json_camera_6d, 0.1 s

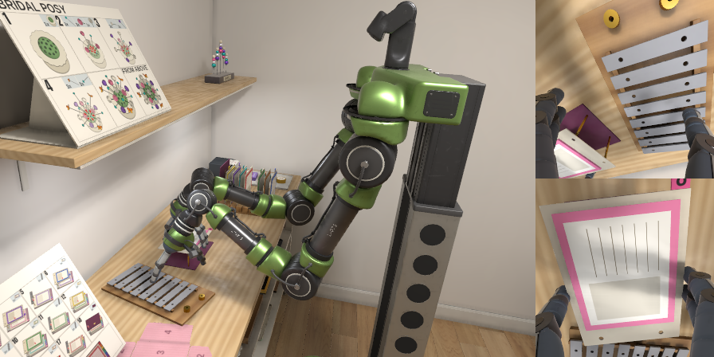R -287 213 1350, -3 93 37, 98 10 -19, 126, tips 0 -73 146, 12 73 146, -12 73 146. L -268 271 1167, -13 84 52, -78 24 -58, 126, tips 0 79 144, 12 -78 145, -12 -78 145. Base. Camera 760, 6 -93 -36
{"right": {"position": [-0.287, 0.213, 1.350], "rotation": [0.214, -0.353, 0.911, 0.976, 0.103, -0.190], "gripper": 0.126, "thumb": [0.000, -0.073, 0.146], "index": [0.012, 0.073, 0.146], "middle": [-0.012, 0.073, 0.146]}, "left": {"position": [-0.268, 0.271, 1.167], "rotation": [0.614, 0.479, -0.627, -0.779, 0.239, -0.579], "gripper": 0.126, "thumb": [0.000, 0.079, 0.144], "index": [0.012, -0.078, 0.145], "middle": [-0.012, -0.078, 0.145]}, "base": [0.000, 0.000, 0.000]}

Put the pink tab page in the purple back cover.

{"right": {"position": [-0.287, 0.213, 1.350], "rotation": [0.214, -0.353, 0.911, 0.976, 0.103, -0.190], "gripper": 0.114, "thumb": [0.000, -0.066, 0.148], "index": [0.012, 0.067, 0.148], "middle": [-0.012, 0.067, 0.148]}, "left": {"position": [-0.261, 0.289, 1.145], "rotation": [0.752, 0.391, -0.531, -0.646, 0.276, -0.712], "gripper": 0.126, "thumb": [0.000, 0.078, 0.143], "index": [0.012, -0.078, 0.144], "middle": [-0.012, -0.078, 0.144]}, "base": [0.000, 0.000, 0.000]}
